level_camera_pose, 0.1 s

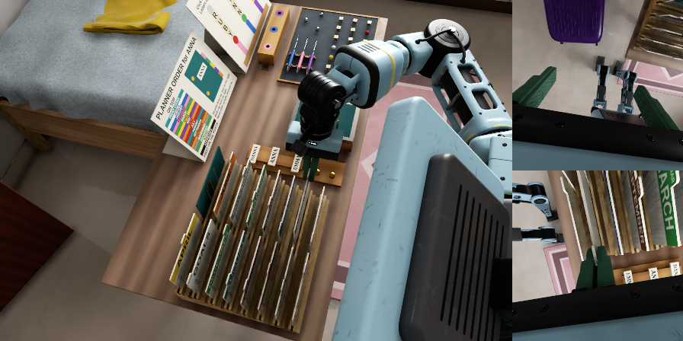R 45 860 408, -11 92 -38, -96 0 28, 2. L -34 648 -67, 0 100 0, 28 0 96, 110. Base. Camera 1036, -8 89 44, 100 9 0
R511715352489592462404500528002 L491662233500600500528500596110 B500500500

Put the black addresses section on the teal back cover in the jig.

R511713352489592462404500528000
